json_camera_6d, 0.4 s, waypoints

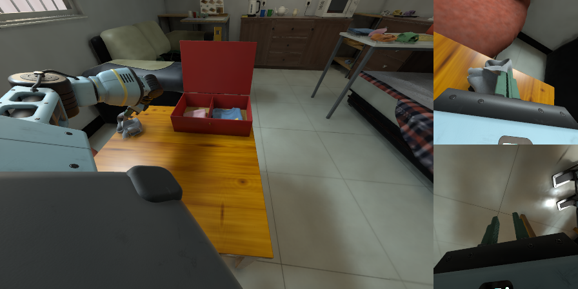R 341 477 272, -3 66 75, -91 29 -29, 30. L -430 -151 694, -78 43 46, -9 -80 59, 2. Base. Head 50 45. Camera 1016, 0 -71 -71
{"right": {"position": [0.341, 0.477, 0.272], "rotation": [0.413, 0.691, -0.593, -0.910, 0.292, -0.294], "gripper": 0.030}, "left": {"position": [-0.430, -0.151, 0.694], "rotation": [-0.621, -0.419, -0.663, -0.091, -0.801, 0.591], "gripper": 0.002}, "base": [0.000, 0.000, 0.000], "head": [0.874, 0.787]}

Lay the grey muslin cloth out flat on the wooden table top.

{"right": {"position": [0.341, 0.477, 0.272], "rotation": [0.413, 0.691, -0.593, -0.910, 0.292, -0.294], "gripper": 0.030}, "left": {"position": [-0.400, -0.206, 0.595], "rotation": [-0.881, -0.156, -0.447, -0.127, -0.832, 0.541], "gripper": 0.001}, "base": [0.000, 0.000, 0.000], "head": [0.873, 0.787]}
